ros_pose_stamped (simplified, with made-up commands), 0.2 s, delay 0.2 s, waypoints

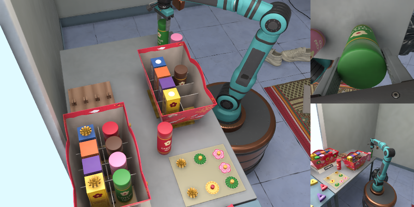R 282 -393 139, 0 0 -100, 2 -100 0, 62. Base. Camera 1160 734 1188, -38 -51 -77, -81 59 1
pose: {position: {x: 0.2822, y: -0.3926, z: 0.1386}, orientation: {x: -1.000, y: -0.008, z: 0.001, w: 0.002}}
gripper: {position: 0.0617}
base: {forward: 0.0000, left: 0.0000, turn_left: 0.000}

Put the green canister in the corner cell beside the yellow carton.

pose: {position: {x: 0.2844, y: -0.3908, z: 0.2388}, orientation: {x: -0.999, y: -0.052, z: 0.000, w: 0.000}}
gripper: {position: 0.0518}
base: {forward: 0.0004, left: -0.0001, turn_left: 0.000}
